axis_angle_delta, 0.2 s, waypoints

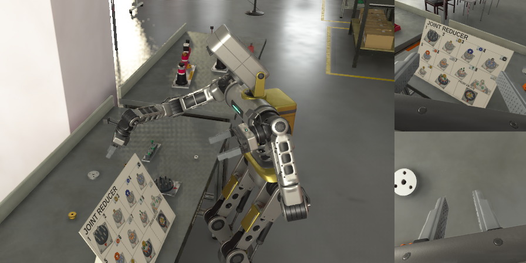R 616 -240 876, 48 -15 -86, -29 -96 0, 37. L 341 358 1210, 95 -11 -29, -14 -98 -10, 110. Base. Camera 791 1441 1951, -29 -82 -50, -95 32 2

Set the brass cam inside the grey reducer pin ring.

right position: -4.9 3.7 0.6; rotation: 0.01 0.03 -1.00 11.4
left position: -0.1 0.1 0.0
base: 0.0 0.0 -0.1
